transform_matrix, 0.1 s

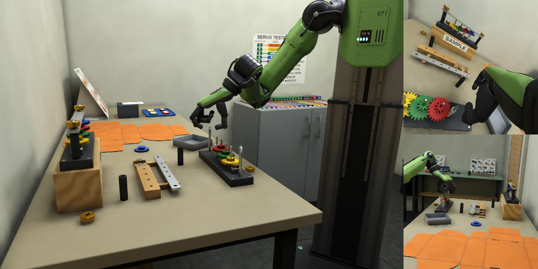R 445 -395 102, 3 -6 -100, 53 -84 7, 22, tips 17 21 107, 17 72 108, 7 43 74, -10 40 66. Base. Camera 1215 44 312, -83 -50 -24, -52 86 0
matrix: 0.847 0.531 0.027 0.445 0.532 -0.845 -0.061 -0.395 -0.010 0.066 -0.998 0.102; gripper: 0.022; thumb: 0.017 0.021 0.107; index: 0.017 0.072 0.108; middle: 0.007 0.043 0.074; ring: -0.010 0.040 0.066
base: 0.000 0.000 0.000

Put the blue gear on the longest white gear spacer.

matrix: 0.912 0.410 0.018 0.447 0.410 -0.910 -0.065 -0.423 -0.010 0.066 -0.998 0.102; thumb: 0.016 0.022 0.107; index: 0.017 0.073 0.108
